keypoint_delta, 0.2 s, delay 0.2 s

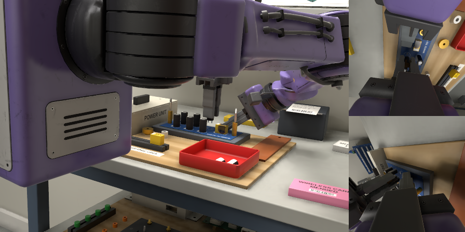R 147 250 979, -67 62 40, 54 78 -32, 0. L 104 220 995, 0 100 1, -51 1 -86, 16. Base. Camera 288, 1 23 97, 100 -5 0

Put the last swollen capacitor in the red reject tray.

R499512501502504498502504498 L501491502509501515492501486 B500500500
